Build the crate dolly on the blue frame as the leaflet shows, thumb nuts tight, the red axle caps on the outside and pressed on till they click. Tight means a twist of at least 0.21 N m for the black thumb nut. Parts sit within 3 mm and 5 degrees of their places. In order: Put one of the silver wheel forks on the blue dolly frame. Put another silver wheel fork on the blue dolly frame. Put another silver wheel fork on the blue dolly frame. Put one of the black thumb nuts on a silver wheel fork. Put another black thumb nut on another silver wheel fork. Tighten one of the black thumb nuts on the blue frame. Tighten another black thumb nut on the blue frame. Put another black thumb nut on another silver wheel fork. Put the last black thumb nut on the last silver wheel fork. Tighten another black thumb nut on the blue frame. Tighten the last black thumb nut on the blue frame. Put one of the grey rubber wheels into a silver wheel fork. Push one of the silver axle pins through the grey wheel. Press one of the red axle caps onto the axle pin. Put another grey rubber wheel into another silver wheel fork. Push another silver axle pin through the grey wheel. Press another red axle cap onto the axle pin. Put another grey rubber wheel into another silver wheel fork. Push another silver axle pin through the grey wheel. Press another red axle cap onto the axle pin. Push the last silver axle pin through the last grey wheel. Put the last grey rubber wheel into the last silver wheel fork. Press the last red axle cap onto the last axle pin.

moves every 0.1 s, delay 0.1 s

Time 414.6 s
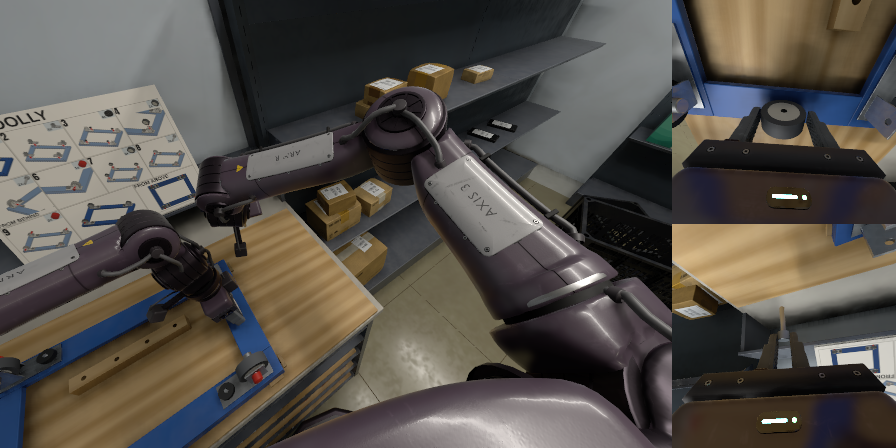C548 R434623368474571566407500463016e521542318 L438649312510599509440500580066e382567253

hold
hold
L501499499500500500460
L501499499500500500460
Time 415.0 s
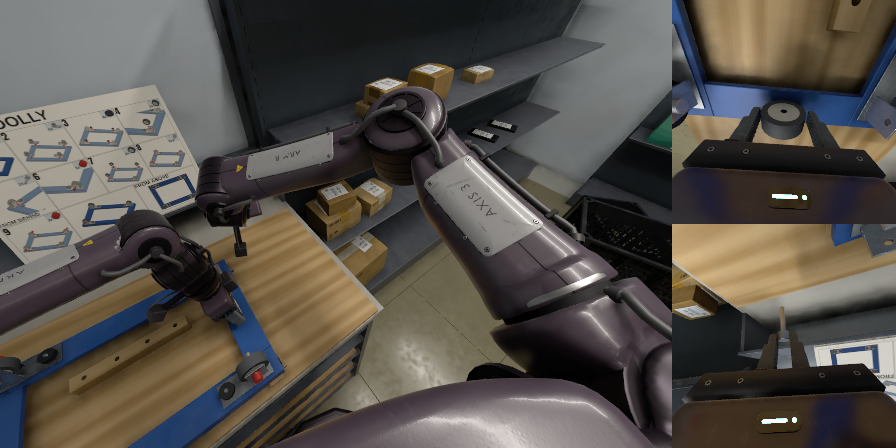C548 R434623368474571566407500463016e521542318 L438649312511599509440500580066e382567253

L501499499500500500460
hold
hold
L501500499500500500460
L501500499500500500490
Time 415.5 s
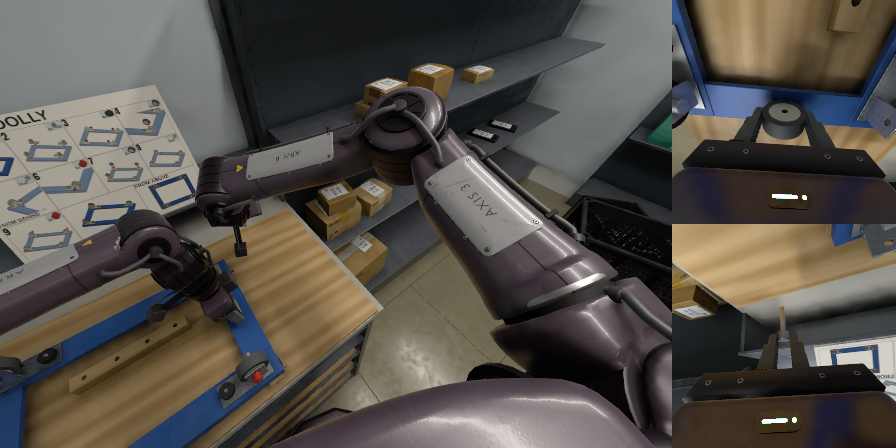C548 R434623368474571566407500463016e521542318 L438649312511599508440500580059e382567253

L501500499500500500490
L501500499500500500490
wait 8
L502491499e501489504
L501480500500501500500e500480504
L501467502501504500500e499472502
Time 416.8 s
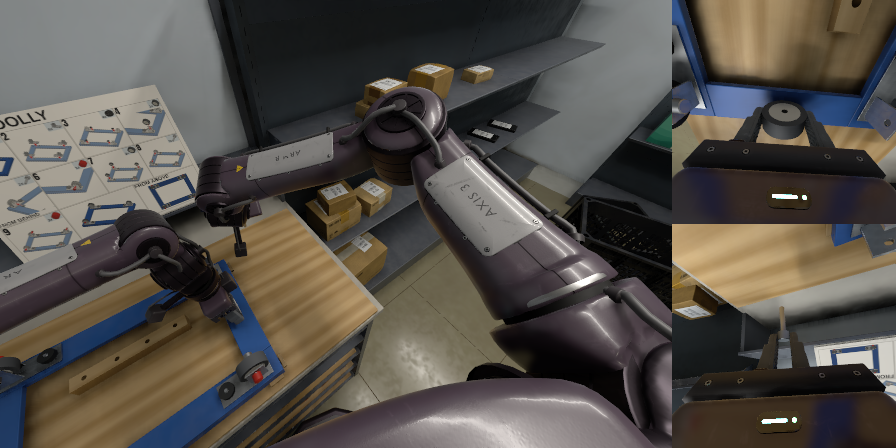C548 R434623368474571566407500463016e521542318 L438648311511599508440500580059e382565253

Re498500499 L499462502502509499500e498465499
L493466508503519498500e499468497
L487475514505528497500e499480495
L484486519506531497500
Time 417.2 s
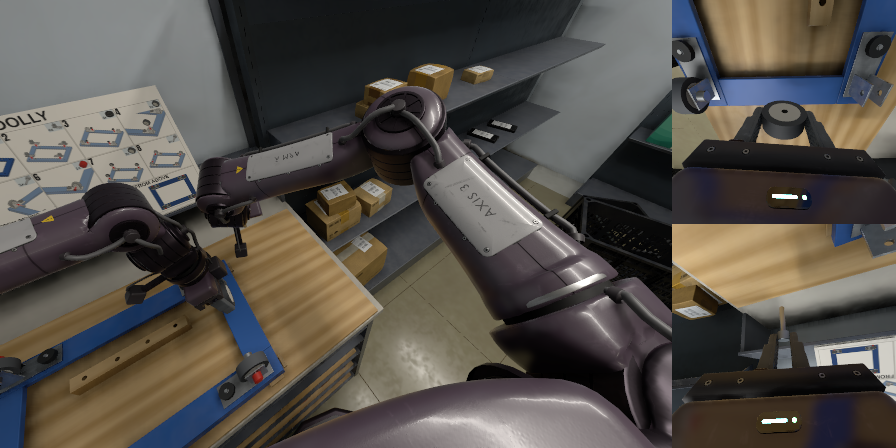C548 R434623368474571566407500463016e520542318 L436634314514599509453498588059e380552252

L482495520507531497500
L482498521509531498500
L482498521510532498500
L482499521510531498500
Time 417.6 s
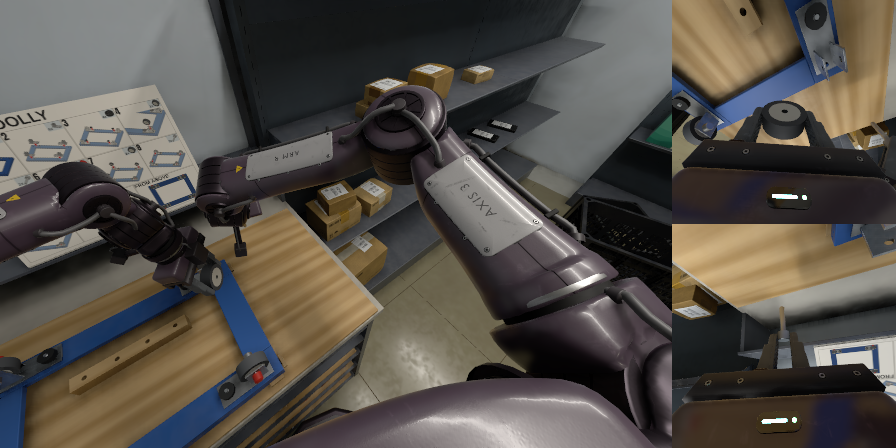C548 R434623368474571566407500463016e521542318 L428630323523597511499489599059e380549250

L482499522511531498500
L482499521511531498500
L482499520512530498500
L485499517512527499500
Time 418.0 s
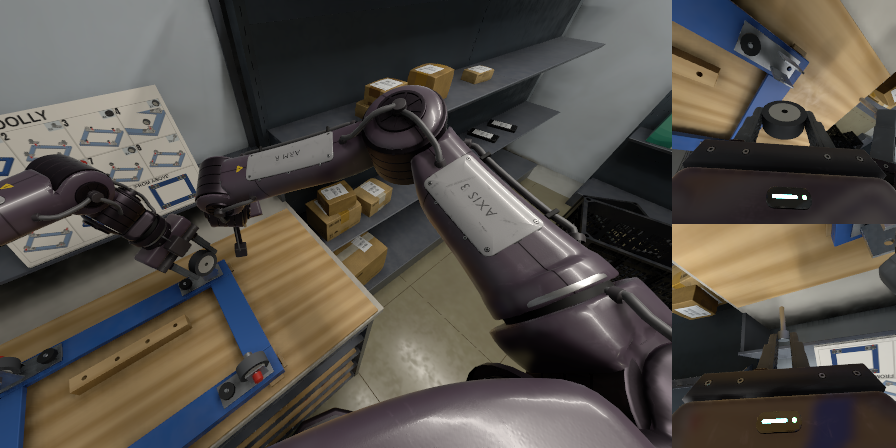C548 R434623368474571566407500463016e521542318 L419630332533594512544474586059e382548252

L488500513511524499500
L493502508508519499500
L497504503506512500500
L500502501503506500500
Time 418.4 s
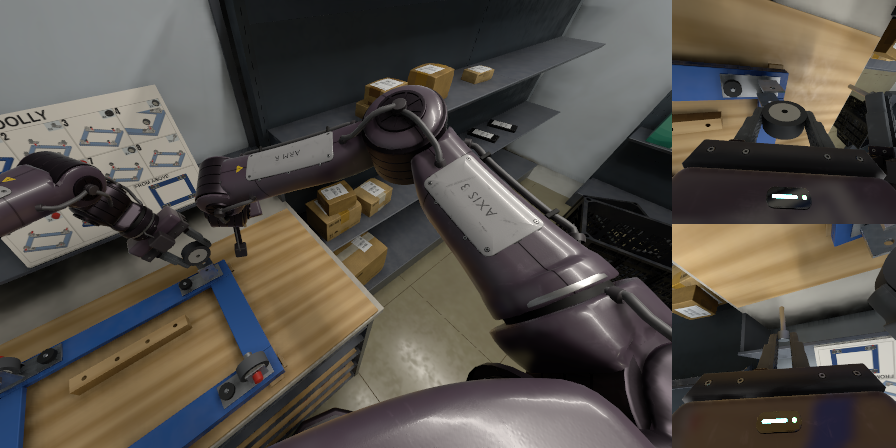C548 R434623368474571566407500463016e521542318 L413631339539591513570461560059e384548255

L501500499501502500500
hold
hold
hold
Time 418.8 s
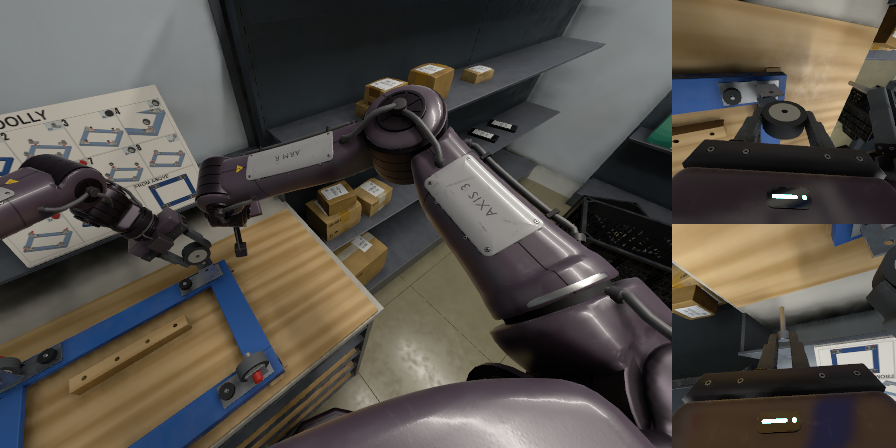C548 R434623368474571566407500463016e521542318 L413632339540591514573459555059e384548255

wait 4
L502501498
L502503497500501500500
L501504498
L501503499
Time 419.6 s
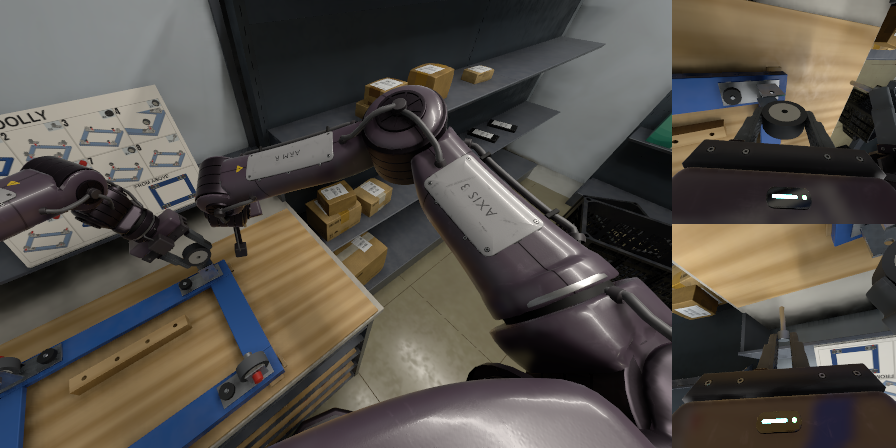C548 R434623368474571566407500463016e521542318 L413633339540591513573459555059e384548255

L502502499
L502502498
L502503498
L501504499
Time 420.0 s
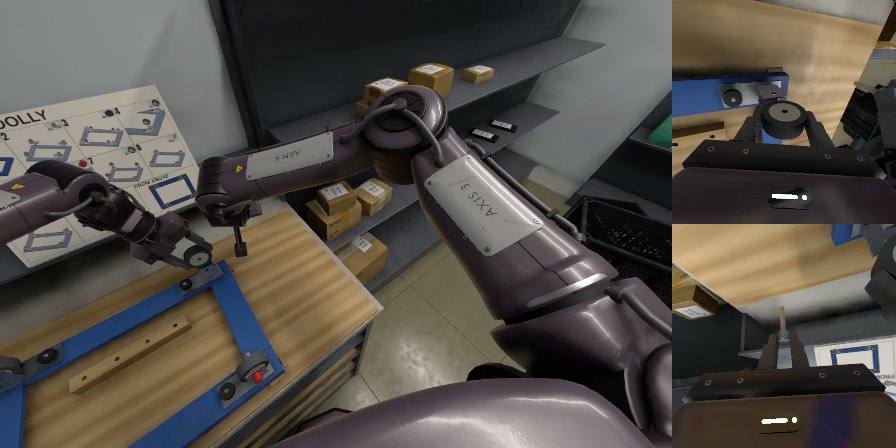C548 R434623368474571566407500463016e521542318 L413634339540591513573459554059e384549256

L501503499
L502502499
L502501499
hold
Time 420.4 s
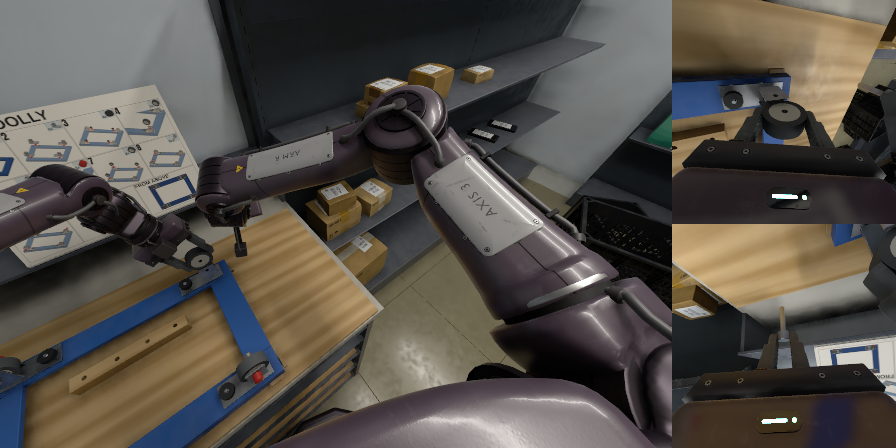C548 R434623368474571566407500463016e521542318 L413636339541590513573459554059e384550256

hold
L501503499
L501508499
L501510499
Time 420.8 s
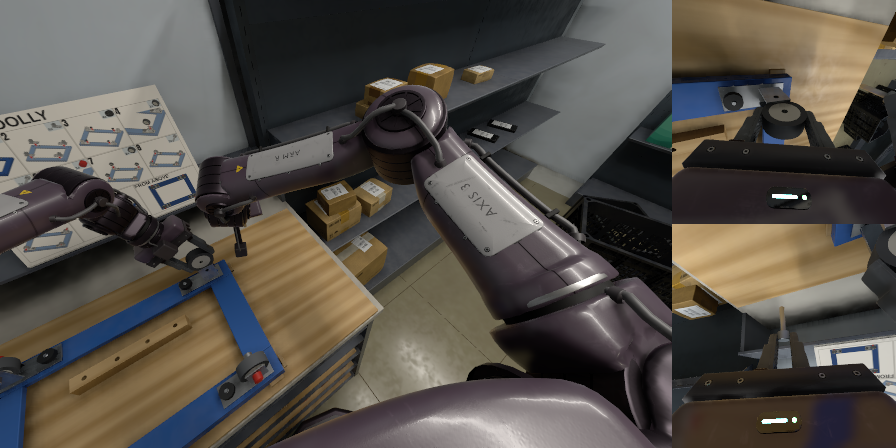C548 R434623368474571566407500463016e521542318 L413638339540590513573459554059e384551256

L501509499
L502508499
L502507499
L501506499
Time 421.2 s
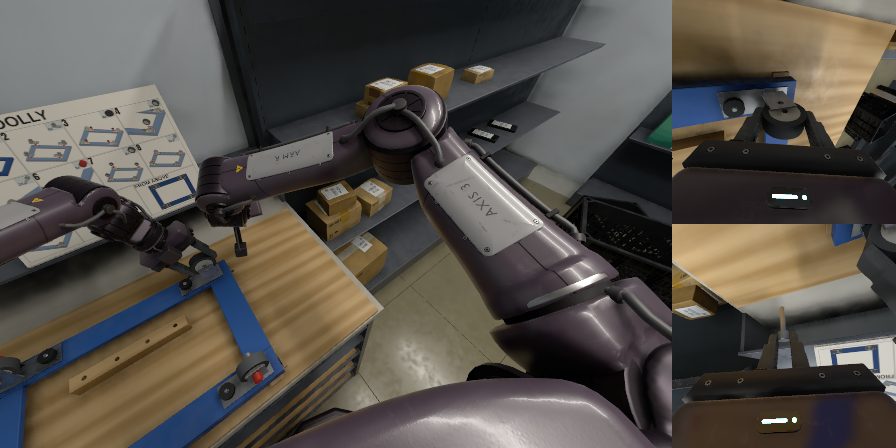C548 R434623368474571566407500463016e521542318 L413642339541590513573459554059e384553257

L501506498
L501505499
L501504499
hold
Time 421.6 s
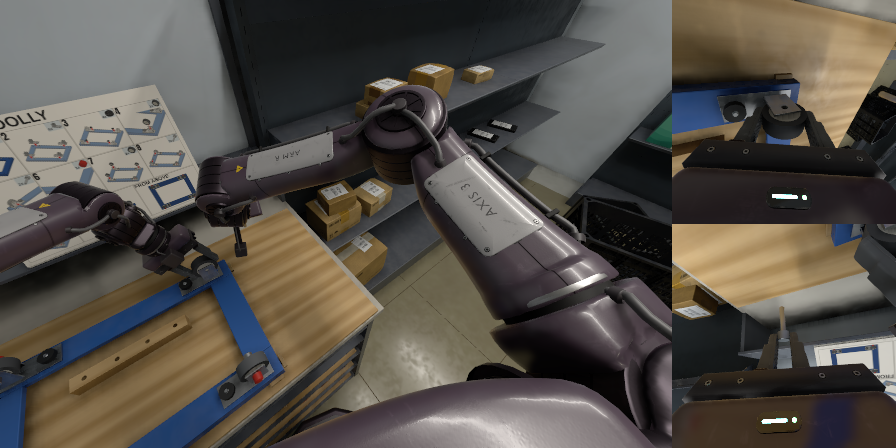C548 R434623368474571566407500463016e521542318 L413645339541590513573459554059e385554257

hold
hold
hold
Re492491494
Re486482489
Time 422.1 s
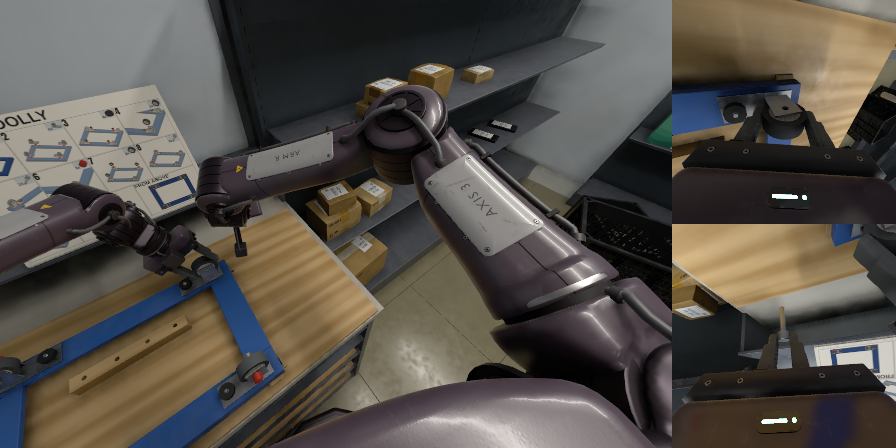C548 R434623368474571566407500463016e521542318 L413646339540590513573459554059e385555257

Re485483488
Re486484487
Re489489490
hold
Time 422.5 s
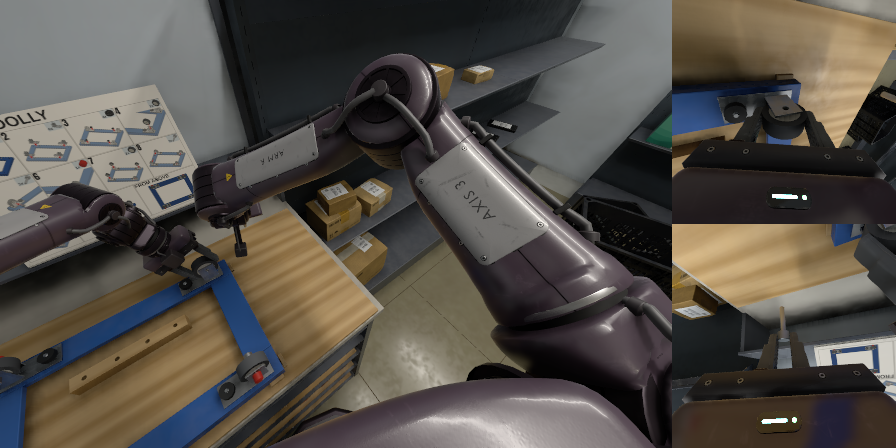C548 R434623368474570566407500463016e516533313 L413646339541590513573459554059e385555257

hold
hold
Re502509504
Re509518511
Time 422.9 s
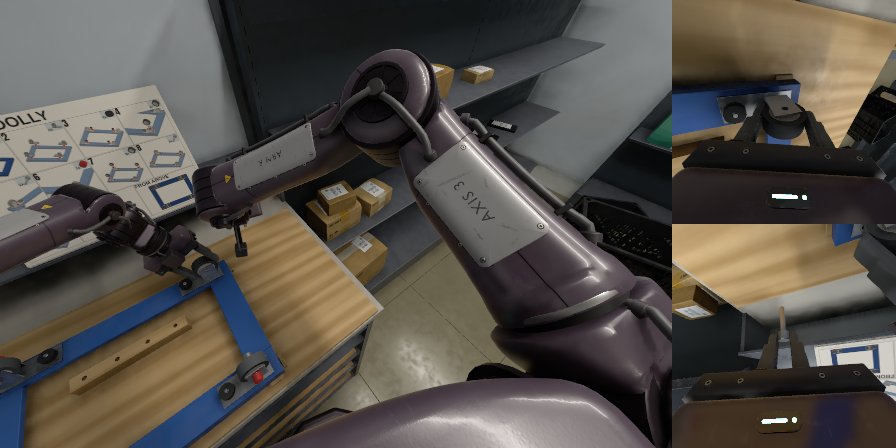C548 R434623368474571566407500463016e515532312 L413646339540590513573459554059e385555257

Re513525515
Re513527514
Re512529512
R501499499e511530510
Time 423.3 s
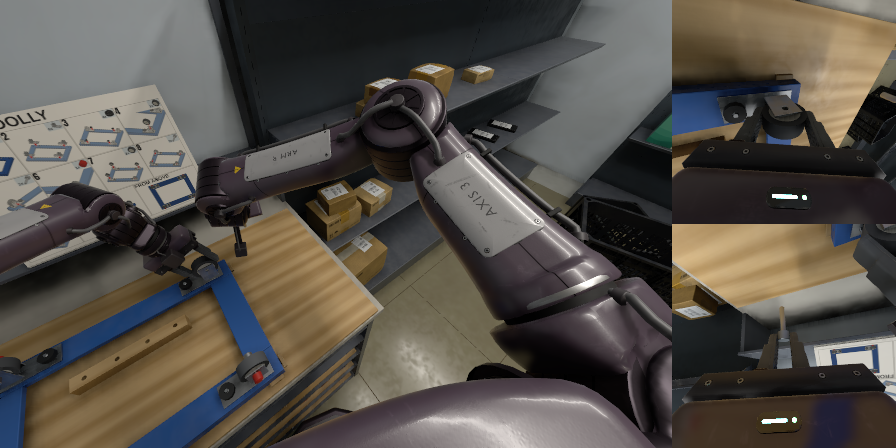C548 R434623368474571566407500463016e520540317 L413646339540590513573459554059e385555257

Re510531508 L501499499
Re508529506
Re508530504
Re506527502
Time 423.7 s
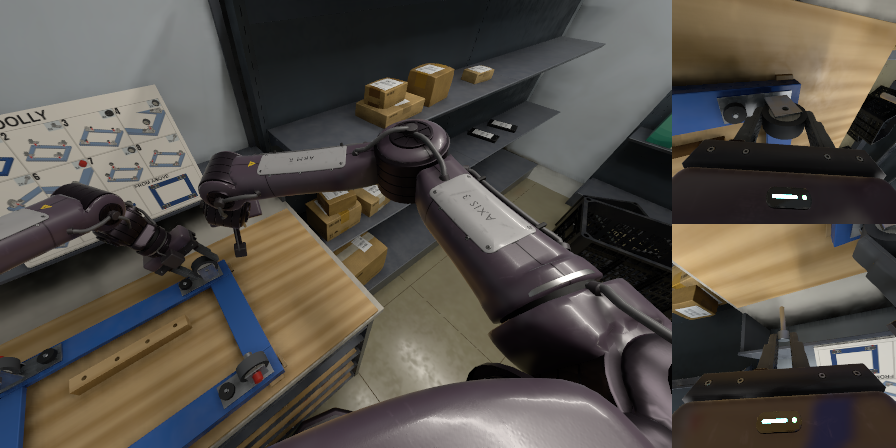C548 R434623368474571566407500463016e525552321 L413646339541590513573459554059e385555257

R502499500
hold
hold
hold
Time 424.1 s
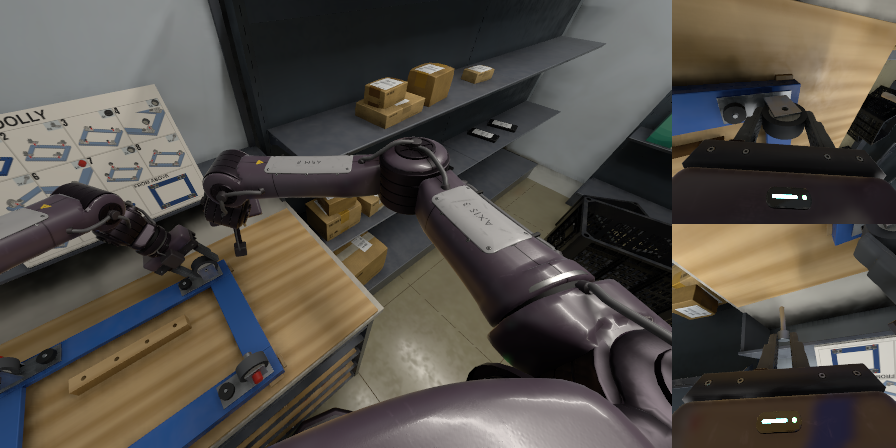C548 R434623368474571566407500463016e527559322 L413646339541590513573459554059e385555257

R502497498502501502500
R503495499504501504500
R503493499507501506500
R503490499509502507500
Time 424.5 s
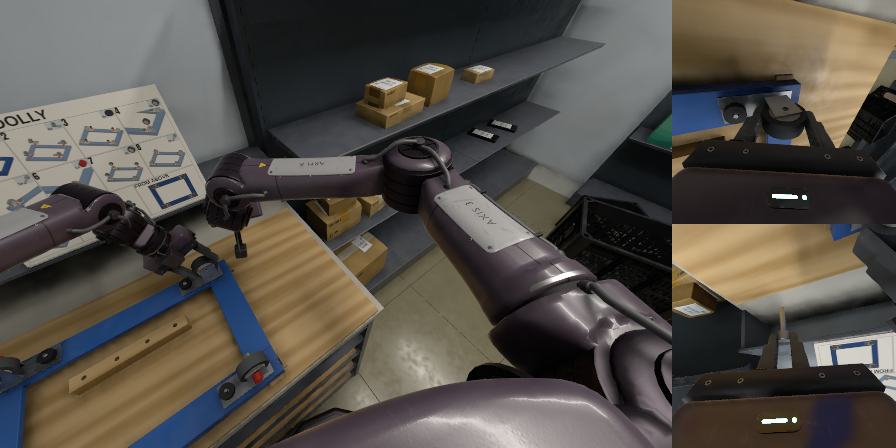C548 R434622368472567569407498464016e529559322 L413646339541590513573459554059e385555257

R503488499509502508500
R504488500509502508500
R503491499507502507500
R502494499505501505500
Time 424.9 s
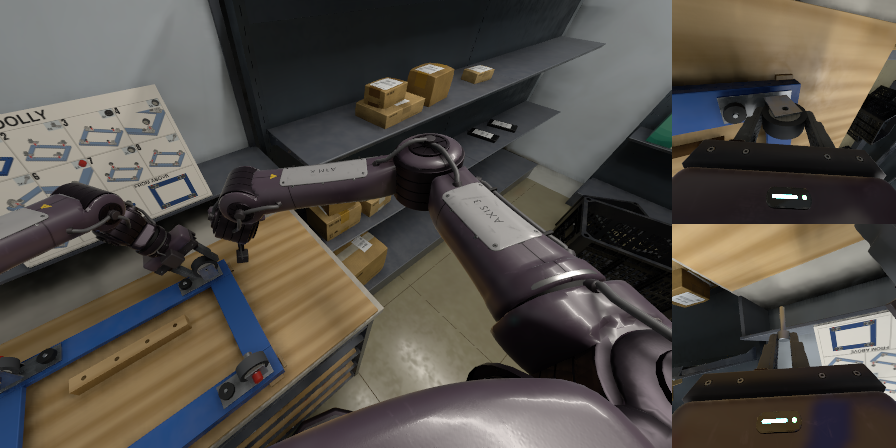C548 R435617368467553578406492466016e533558323 L413646339541590513573459554059e385555257

hold
R502498499501500501500
hold
hold
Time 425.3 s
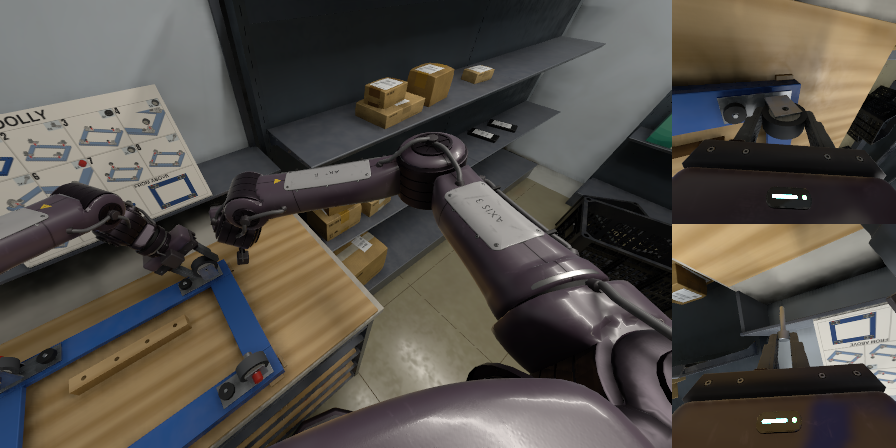C548 R435616368466549580406490466016e534558324 L413646339541590513573459554059e385555257

R501499499498501504500
R501500498495503509500
R501501495492506515500
R501501493490507519500
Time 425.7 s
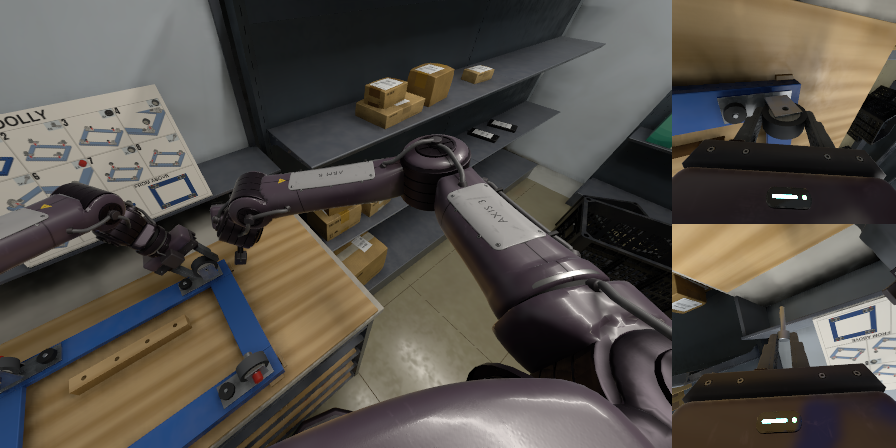C548 R435617368464550579407479470016e536559324 L413646339541590513573459554059e385555257

R500502490488508522500
R500503489486509525500
R500503487485510526500
R499503486484510525500
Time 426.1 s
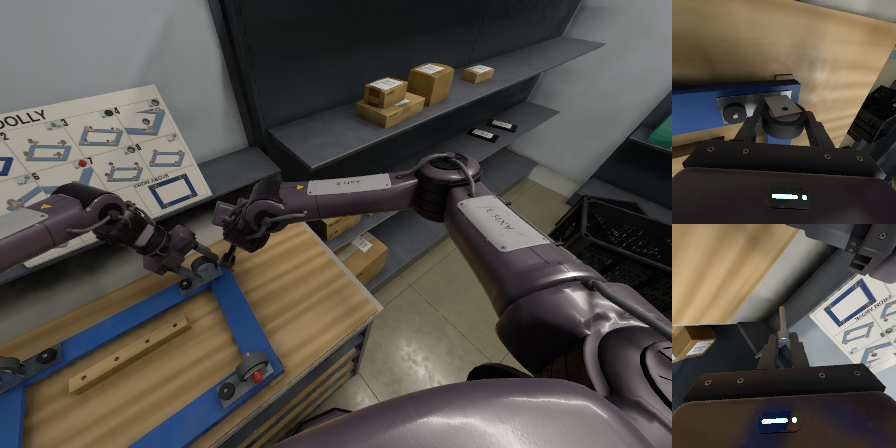C548 R435618363456551574418444490016e542566324 L413646339541590513573459554059e385555257

R499504485483510524500
R499504486483510524500
R499504486482510524500
R499504485481510523500
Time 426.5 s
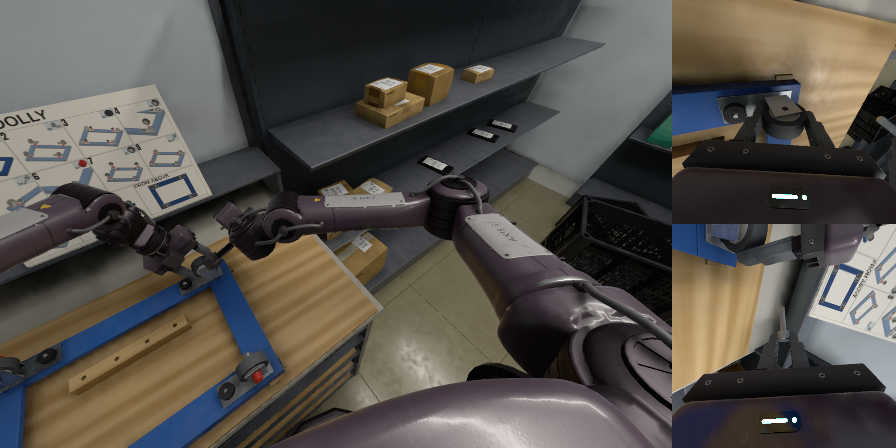C548 R433620358448552568445419520016e549576323 L413646339541590513573459554059e385555257

R500504485481510522500
R499504484481510522500e510519492
R499505485480510521500
R499504485479510521500
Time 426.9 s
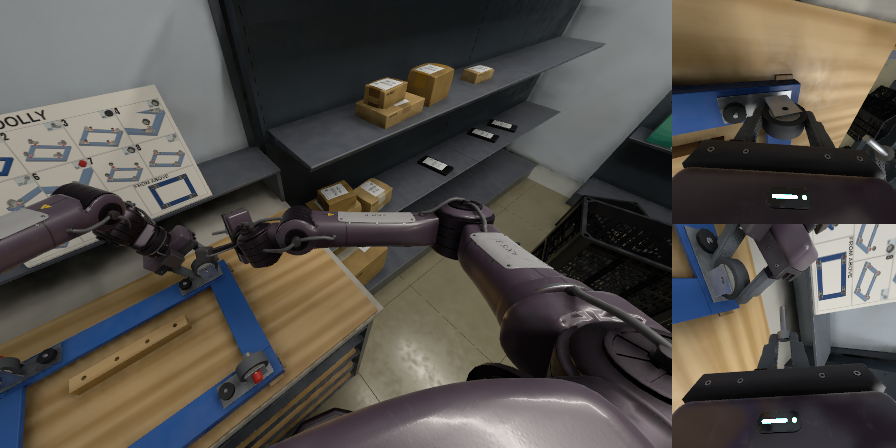C548 R432623351440552561479417551016e554586319 L413646339541590513573459554059e385555257

R499505485479511520500
R499504484478511520500
R499504484478510519500
R499504485478510518500e505520485
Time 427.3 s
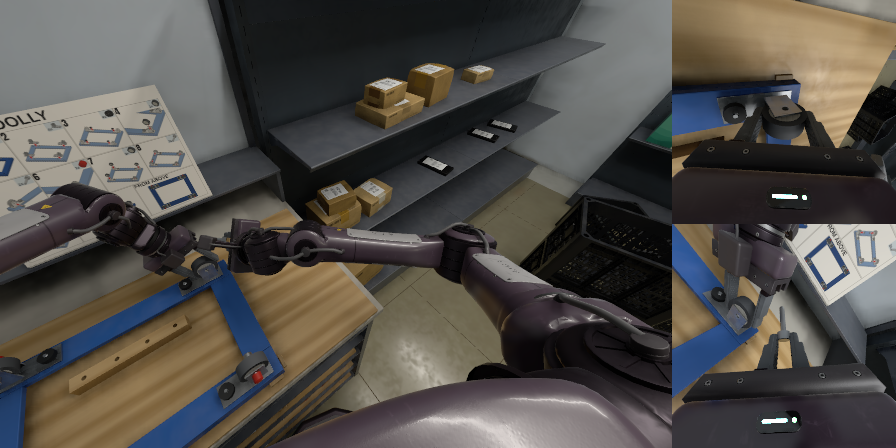C548 R432625345434552554514438577016e557596313 L413646339541590513573459554059e385555258

R499504485477510518500e503519485
R499505485476510518500e503520483
R499505484476510517500
R499504484475510516500
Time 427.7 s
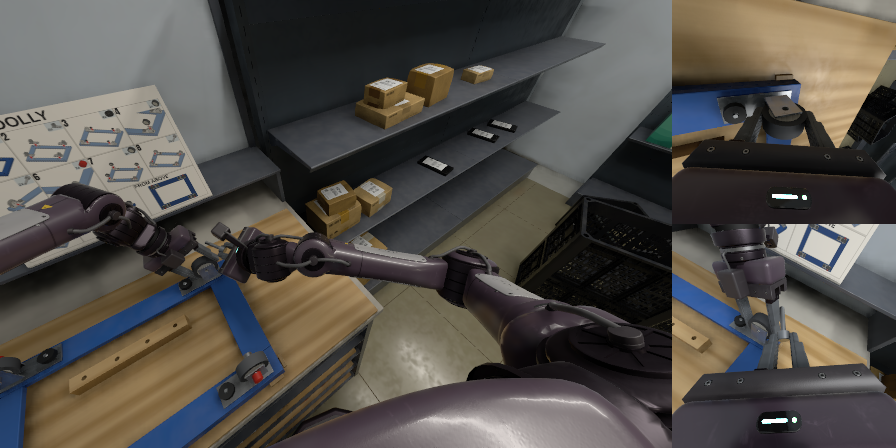C548 R431627338428551546539475589016e560605306 L413646339541590513573459554059e385555258

R499504485475510515500
R499505486475509515500
R500506486474509514500
R500506487474510514500
